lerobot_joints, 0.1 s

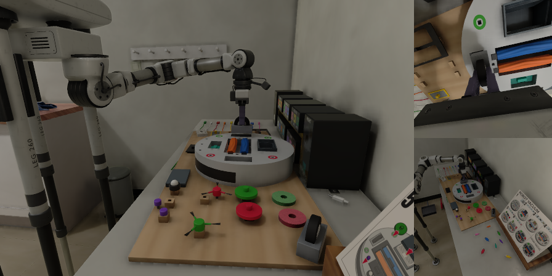R joints -71 97 84 99 82 95 152, 721 181 142, 1 0 -100, -2 -100 0, 15. Torso joints 638. Base. Camera 720 -696 339, -15 95 -29, 99 15 -2
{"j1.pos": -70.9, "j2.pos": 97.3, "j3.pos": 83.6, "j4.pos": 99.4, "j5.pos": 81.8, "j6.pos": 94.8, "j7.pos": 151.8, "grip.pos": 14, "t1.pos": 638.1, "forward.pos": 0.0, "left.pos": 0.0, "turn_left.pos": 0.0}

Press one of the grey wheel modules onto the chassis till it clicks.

{"j1.pos": -71.7, "j2.pos": 96.7, "j3.pos": 84.3, "j4.pos": 99.2, "j5.pos": 82.7, "j6.pos": 94.3, "j7.pos": 153.5, "grip.pos": 0, "t1.pos": 638.2, "forward.pos": -0.1, "left.pos": -0.1, "turn_left.pos": 0.0}
